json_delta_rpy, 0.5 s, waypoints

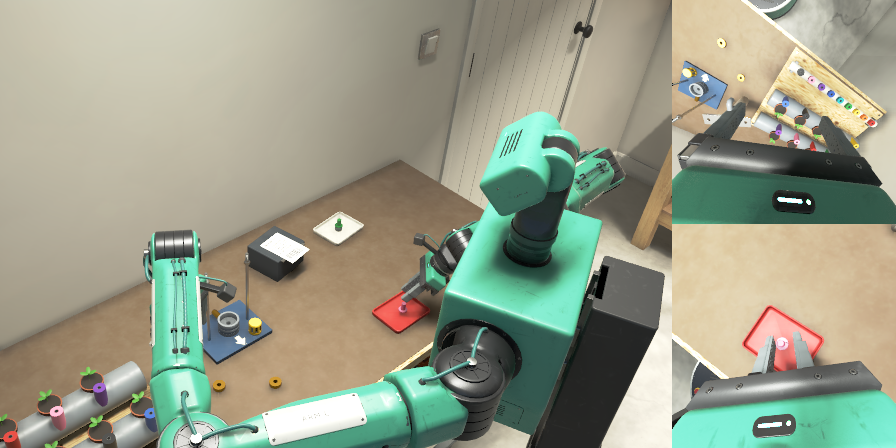R 327 -377 69, 54 20 -82, 33 -94 -1, 26. L 583 241 351, 0 0 -100, 0 100 0, 110. Base. Camera 14 989 1346, 28 -74 -61, -91 -41 7

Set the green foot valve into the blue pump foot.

{"right": {"position": {"x": 96.7, "y": -44.2, "z": 10.0}, "rotation": {"roll": -0.1, "pitch": 0.2, "yaw": -15.3}}, "left": {"position": {"x": 0.5, "y": -0.1, "z": -0.4}}, "base": {"forward": 0.1, "left": -0.3, "turn_left": 0.0}}
